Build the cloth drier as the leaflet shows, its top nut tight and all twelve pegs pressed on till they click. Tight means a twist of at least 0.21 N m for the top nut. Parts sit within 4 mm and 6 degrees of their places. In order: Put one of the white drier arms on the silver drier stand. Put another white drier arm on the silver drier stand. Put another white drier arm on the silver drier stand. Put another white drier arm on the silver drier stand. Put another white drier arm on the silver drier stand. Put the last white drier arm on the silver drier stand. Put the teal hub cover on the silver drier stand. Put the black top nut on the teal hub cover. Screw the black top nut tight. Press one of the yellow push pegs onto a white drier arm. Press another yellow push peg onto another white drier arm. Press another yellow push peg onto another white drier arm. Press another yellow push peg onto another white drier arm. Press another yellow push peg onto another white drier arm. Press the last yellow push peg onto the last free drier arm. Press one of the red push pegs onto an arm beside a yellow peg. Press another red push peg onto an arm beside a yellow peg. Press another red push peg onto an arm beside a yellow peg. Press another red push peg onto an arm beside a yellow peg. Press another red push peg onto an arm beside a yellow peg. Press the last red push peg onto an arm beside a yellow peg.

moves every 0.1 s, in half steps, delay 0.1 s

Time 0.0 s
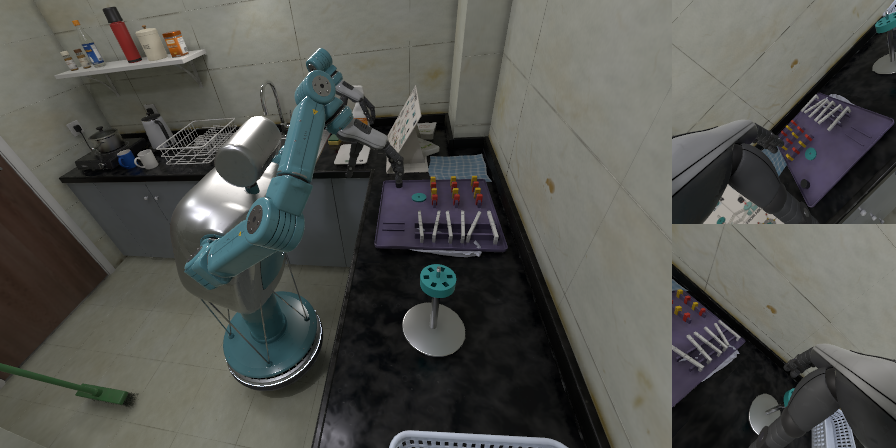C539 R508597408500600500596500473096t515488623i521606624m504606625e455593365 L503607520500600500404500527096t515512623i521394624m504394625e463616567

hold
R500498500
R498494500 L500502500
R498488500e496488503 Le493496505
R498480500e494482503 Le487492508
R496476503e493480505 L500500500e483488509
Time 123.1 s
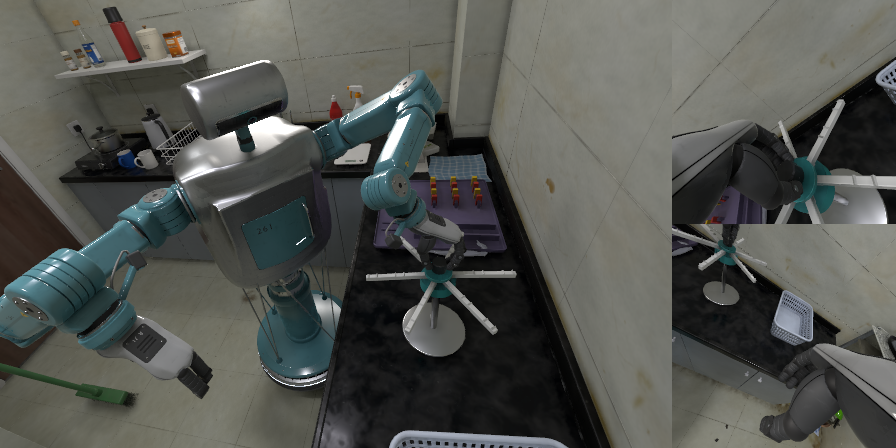C539 R421615307479597515586526456052t515514624i521580625m504580625e350597330 L536629362500600500402500520025t516473624i524433625m506433625e541565435

L500500500500610500500
L500500500499610502500i499505499e543534585
L500500500499606502500t500492498i499504499
L500498500500576500500t500496499i500502499m500502499
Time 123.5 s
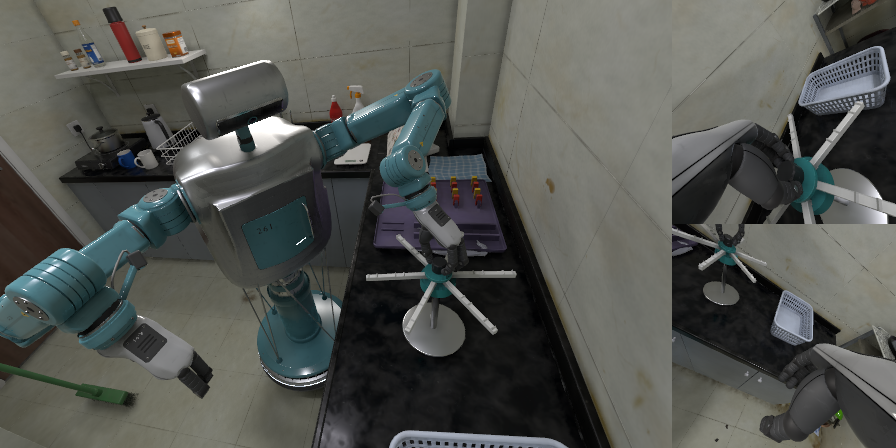C539 R421615307479597515586526456052t515514624i521580625m504580625e350597330 L536629362500600500440500580025t515473624i524434625m506433625e549570449

L501498498500536500500t500501500i501500500m500499500
L498500499500482500500i500499500e502508491
L498500499500428500500t500501500i500498500m500498500
L500500500500398500500t500502500i500497500m500497500
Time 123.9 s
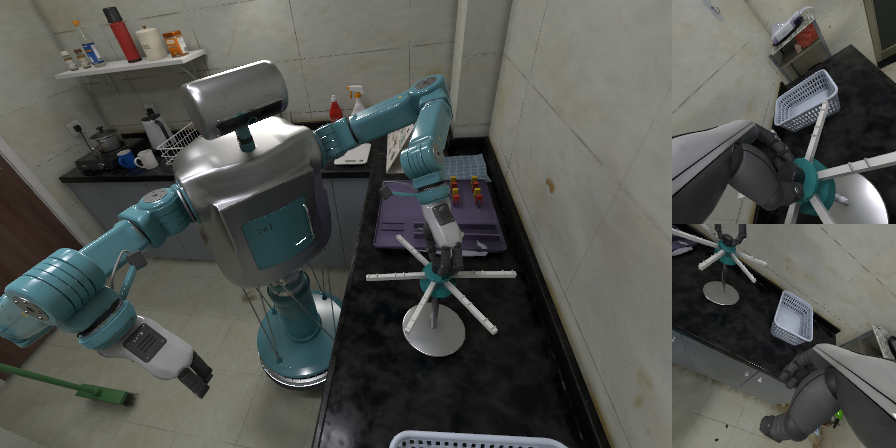C539 R421615307479597515586526455052t515514624i521580625m504580625e350596330 L536629362500600500464500593027t516475624i525433625m506432625e551574454

L500500500500388500500t500504500i500496500m500496500e462466419
L501500498500386500500t500504500i500496500m500496500
L501500498501384498500i500497500e442472406
L500502500501384498500i500498500
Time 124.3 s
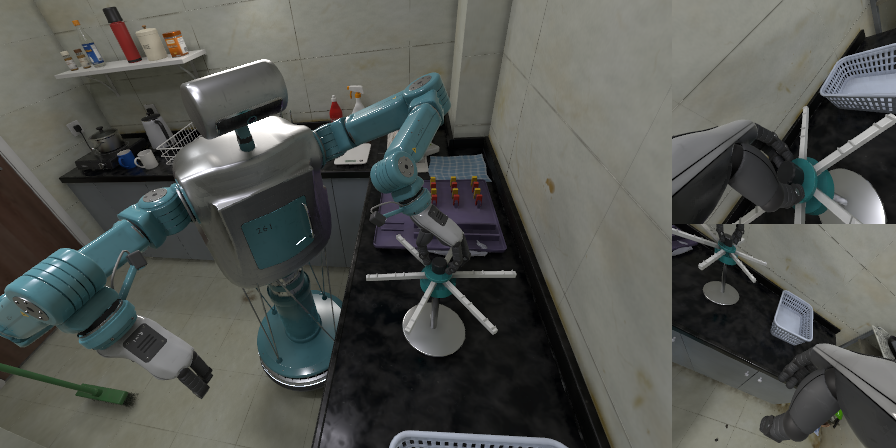C539 R421615307479597515586526455052t515514624i521580625m504580625e350596330 L536629362499600500408499540034t515478624i524429625m506428625e544569438

L500498500502386497500t500499500i499500500m500501500e440498414
L499502502503386500500t500495500i499504500m500505500e440504422
L499500502501386498500e442510431
L499500502501416498500t500495500i500504500m500505500
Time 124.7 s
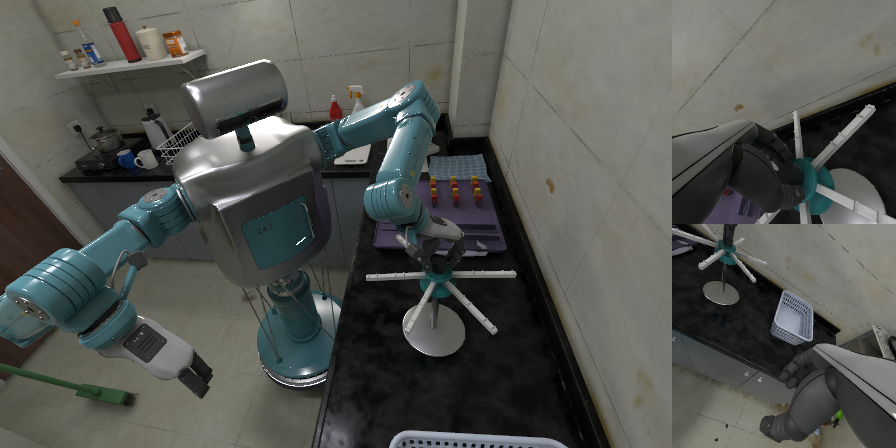C539 R421615307479597515586526456052t515514624i521580625m504580625e350596330 L536629362499600500410499457034t515478624i524429625m506428625e532567420

L500498500501464498500t500496500i500504500m500505500
L500500500500520500500t500496500i500499500m500501500
L500500500500574500500t500498499i500501500m500501499e522470540
L500500500500604500500t500494498i500502499m500502498
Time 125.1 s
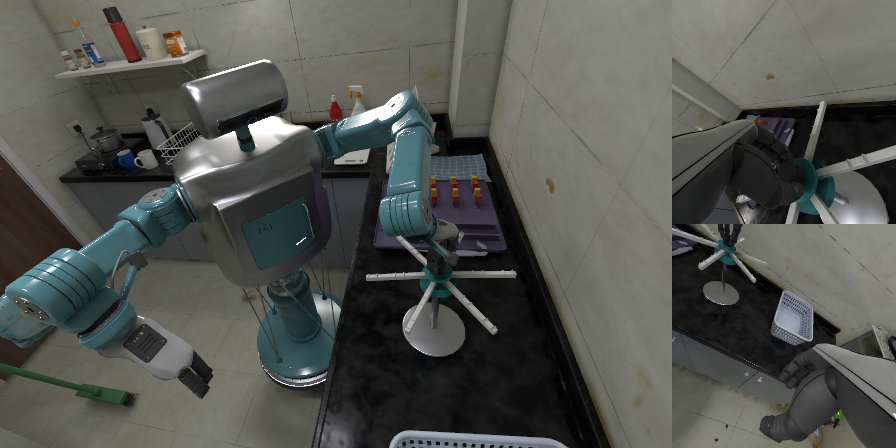C539 R421615307479597515586526456052t515514624i521580625m504580625e350596330 L536629362500600500427500432027t516474625i524432625m506433626e528569415

L500500500500612500500t500491497i500505499m500505498
L500500500500612500500
L500498500500610500500
L500498500499610502500
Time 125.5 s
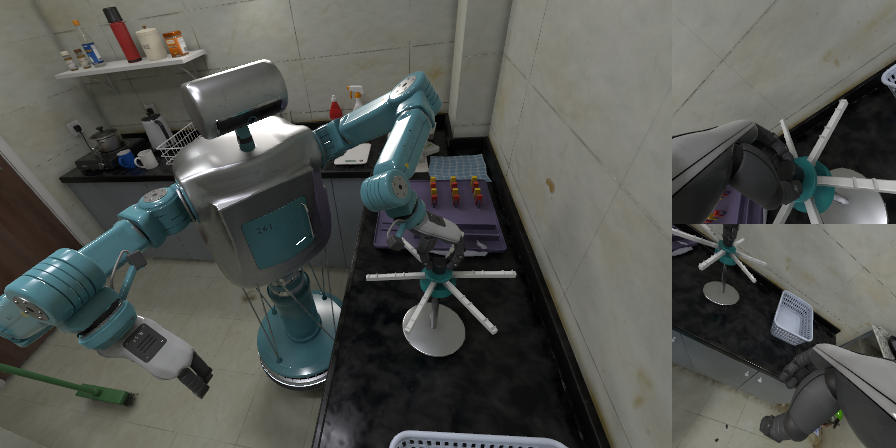C539 R421615307479597515586526456052t515514624i521580625m504580625e350596330 L536629362500600500400500506025t516472624i524433625m506433625e537564429

L501500498499612502500e554528593
L500500500500610500500
L500500500500608500500
L501498498499584502500t500496500i500502500m500502500e523530551
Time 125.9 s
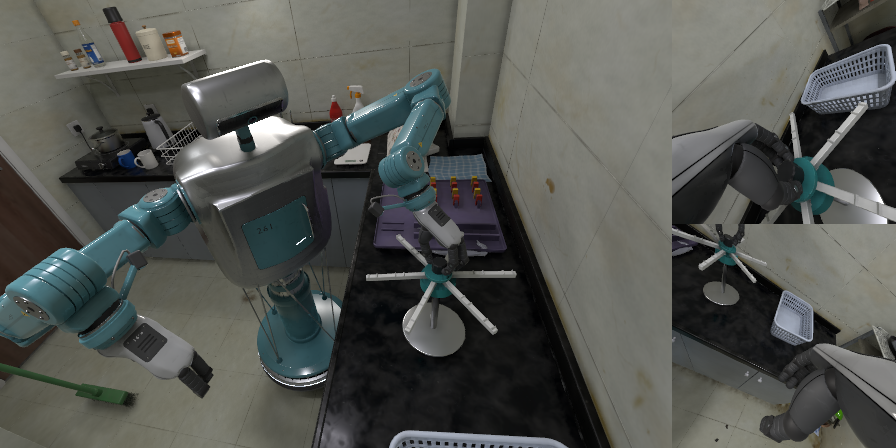C539 R421615307479597515586526456052t515514624i521580625m504580625e350597330 L536629362501600500437500577024t516473624i524433625m506433625e548570448

L501498498499544502500t500501500i499500500m500501500
L498500499500492500500i500499500m500499500e501506493
L498502499502438501500t500501500i500498500m500498500e493498467
L498500499500402500500t500501500i500497500m500497500
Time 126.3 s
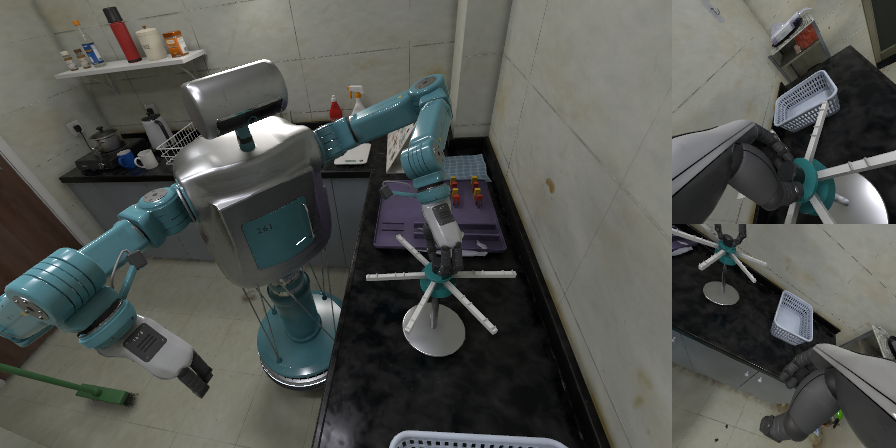C539 R421615307479597515586526455052t515514624i521580625m504580625e350596330 L536629362500600500466500594027t516475624i524433625m506433625e551574454

L500500500500388500500t500502500i500497500m500497500e464466420
L500500500501386498500t500502500i500497500m500497500
L501500498501384498500t500502500e443472404
L500500500501384498500t500502500i500498500m500498500e438478408
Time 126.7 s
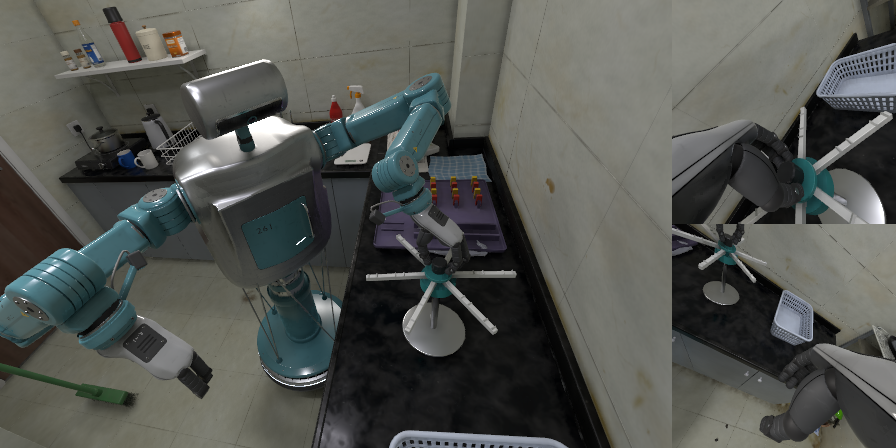C539 R420615307479597515586526455052t515514624i521580625m504580625e350596330 L536629362499600500410499544032t515476624i524430625m506429625e545569439

L500498500502384497500t500502500
L500502503502386497500t500496500i500504500m500505500e439504419
L500502500501386498500m500505500e441508430
L500498500501408498500
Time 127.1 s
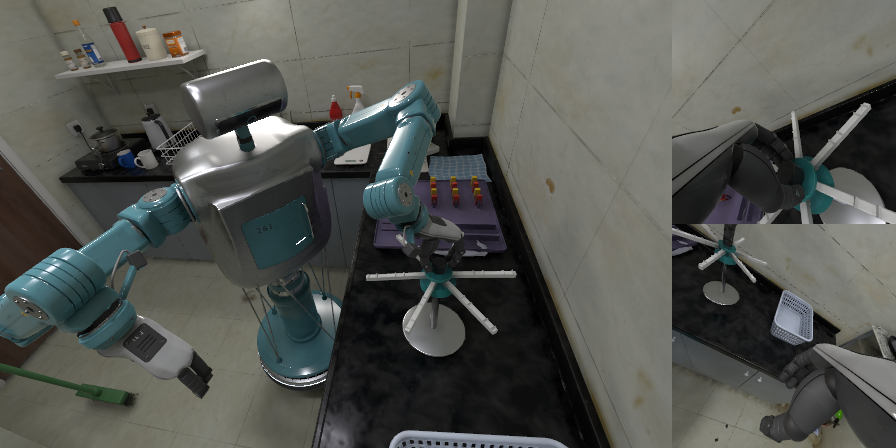C539 R421615307479597515586526455052t515514624i521580625m504580625e350596330 L536629362499600500408499461034t515478624i524428625m506428625e532567420

L497498500501454498500t500497500i500504500m500505500
L499500502501508498500t500497500i500504500m500501500
L500500500500564500500t500501500i499500500
L500500500500600500500t500496499i499501499m500502499e537468560
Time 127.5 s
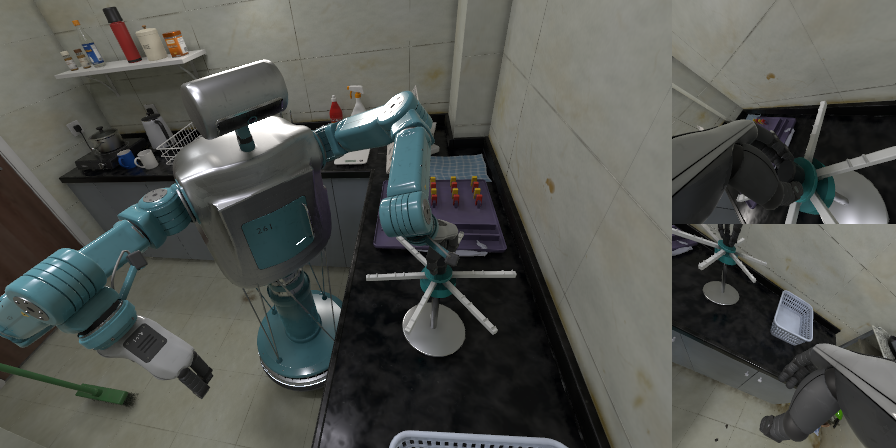C539 R421615307479597515586526456052t515514624i521580625m504580625e350596330 L536629362500600500428500430026t516474624i524433625m506433626e527569414

L500500500500612500500t500492498i499503499m500504498
L500500500500612500500t500490498i500505499m500505498
L500500500499610502500i500505499
L500500500499610502500m500504499
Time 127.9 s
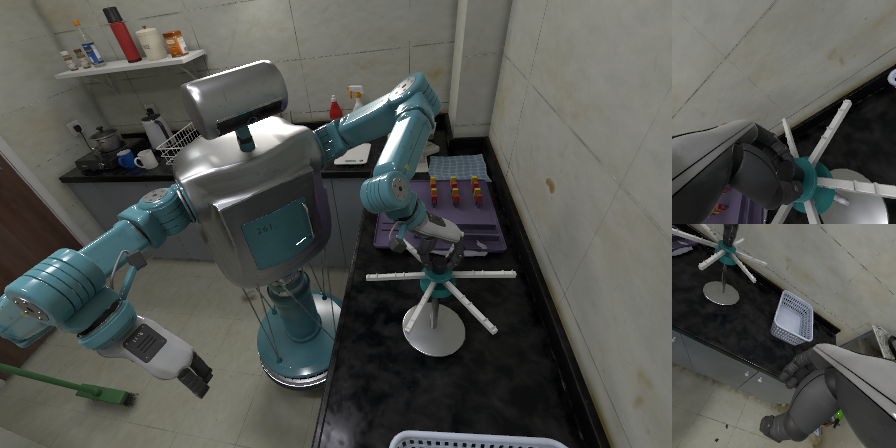C539 R421615307479597515586526456052t515514624i521580625m504580625e350597330 L536629362500600500400500502025t516473624i523433625m506433625e537565428

L500500500500612500500t500491498e552522592
L500500500500610500500
L500500500500608500500
L501500498499590502500
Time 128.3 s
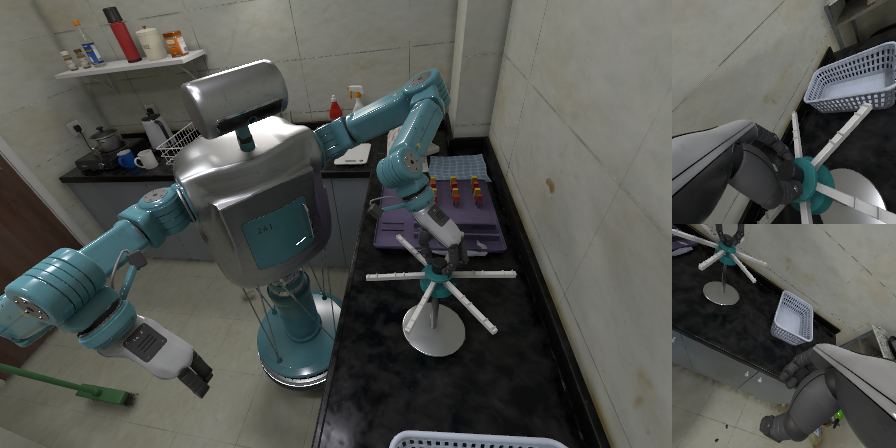C539 R421615307479597515586526456052t515514624i521580625m504580625e350596330 L536629362500600500434500575024t516473624i524433625m506433625e548569447

L501498498499550502500
hold
hold
hold
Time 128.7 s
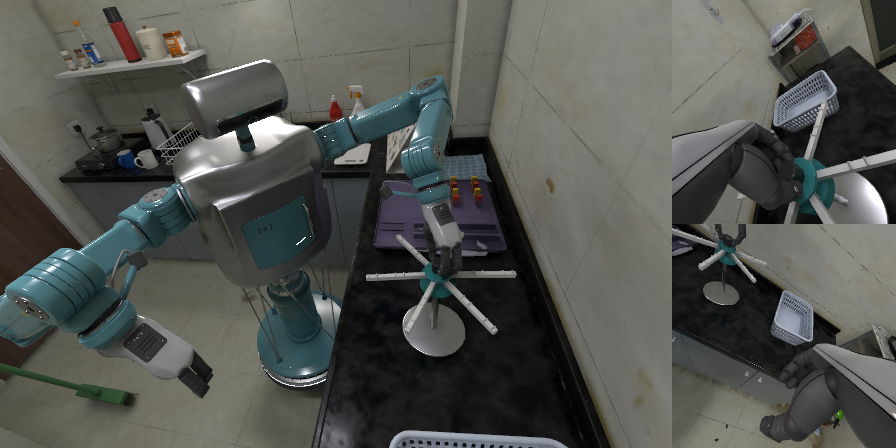C539 R421615307479597515586526456052t515514624i521580625m504580625e350596330 L536629362500600500470500595024t516473624i524434625m506434625e552575455

L498500499500502500500t499494499i500502500m500502500e497492500
L498500499500498500500t500499500i500501500m500501500e497494495
L498500499500460500500t500501500i500499500m500499500e496500479
L498502499502416501500t500501500i500498500m500498500
